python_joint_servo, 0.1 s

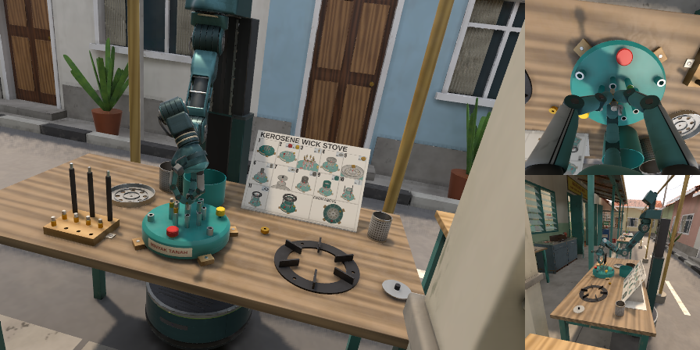R joints -16 27 95 32 -96 136, 514 186 152, 0 0 -100, -32 -95 0, 5, tips 0 -8 150, 10 6 151, -11 7 152. Torso joints 704. Base. Camera 1309 621 595, -89 -26 -36, -32 94 12
arm.servo_j([-0.281, 0.478, 1.659, 0.559, -1.671, 2.370])
arm.gripper.move(0.005)
arm.move_thumb(0.000, -0.008, 0.150)
arm.move_index(0.010, 0.006, 0.151)
arm.move_middle(-0.011, 0.007, 0.152)
torso.move(0.704)
base.move(0.000, 0.000, 0.000)

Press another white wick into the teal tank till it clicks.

arm.gripper.move(0.037)
arm.move_thumb(-0.001, 0.017, 0.132)
arm.move_index(-0.029, -0.012, 0.114)
arm.move_middle(0.029, -0.014, 0.111)
